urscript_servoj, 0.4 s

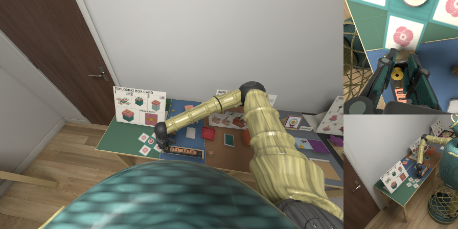R joints 83 21 64 124 -112 -71 51, 453 62 46, 0 0 -100, 84 -55 0, 23. Torso joints 778. Base. Camera 126 1 820, 62 1 -78, 2 -100 0
servoj([1.4445, 0.3629, 1.1217, 2.1605, -1.9601, -1.2386, 0.8969])
rq_move(204)
set_torso([0.778])
set_base([0.000, 0.000, 0.0000])

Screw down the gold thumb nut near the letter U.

servoj([1.3808, 0.4115, 1.1920, 2.1593, -1.9788, -1.3008, 1.4277])
rq_move(181)
set_base([0.000, 0.000, -0.0002])
